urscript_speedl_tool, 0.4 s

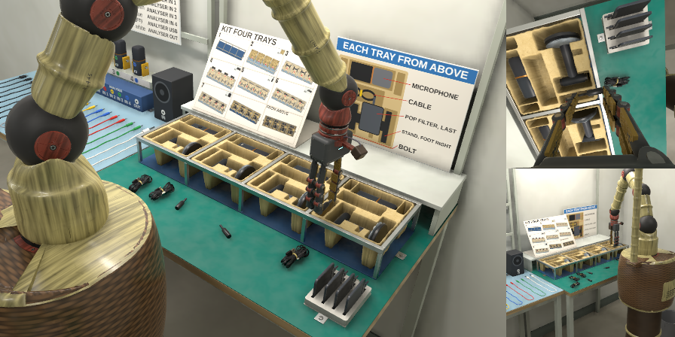R 199 689 991, 0 100 -1, -74 0 -67, 52. Base. Camera 825, 2 52 85, 100 -4 0

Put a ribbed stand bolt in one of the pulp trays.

speedl(in_tool([-0.030, -0.051, -0.003, 0.01, 0.01, 0.01]), a=5)
rq_move(165)
set_base([0.000, 0.000, 0.000])
